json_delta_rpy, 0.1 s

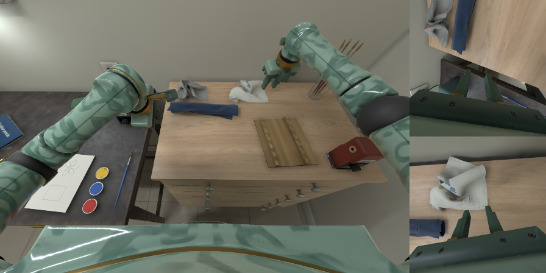R 659 -266 909, 24 4 -97, 17 -99 0, 33. L 472 164 937, 43 0 -90, -90 1 -43, 30. Base. Head 0 58. Camera 145 0 1332, 53 0 -85, 0 -100 0

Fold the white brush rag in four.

{"right": {"position": {"x": -0.1, "y": -0.1, "z": 0.6}}}
